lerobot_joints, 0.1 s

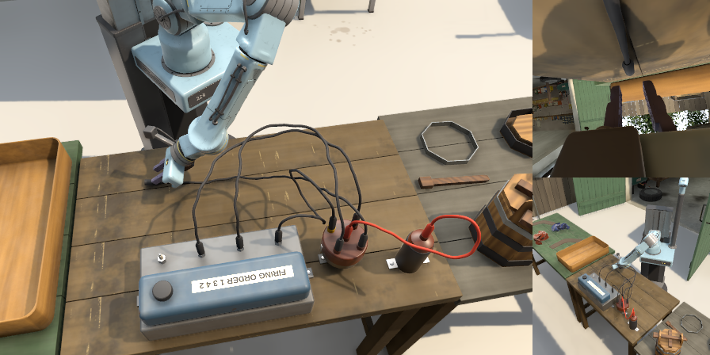R joints -7 59 -44 122 -32 29 -58, 348 -299 46, -47 -58 -66, 78 -63 0, 28. Torso joints 528. Base. Camera 1018 -512 923, -44 38 -82, 66 76 0
{"j1.pos": -6.9, "j2.pos": 58.6, "j3.pos": -43.7, "j4.pos": 121.9, "j5.pos": -32.4, "j6.pos": 29.0, "j7.pos": -58.5, "grip.pos": 39, "t1.pos": 528.5, "forward.pos": 0.0, "left.pos": 0.0, "turn_left.pos": 0.0}

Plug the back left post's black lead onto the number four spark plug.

{"j1.pos": -6.8, "j2.pos": 59.4, "j3.pos": -43.8, "j4.pos": 121.8, "j5.pos": -32.4, "j6.pos": 28.3, "j7.pos": -58.1, "grip.pos": 38, "t1.pos": 528.4, "forward.pos": -0.1, "left.pos": -0.1, "turn_left.pos": 0.0}
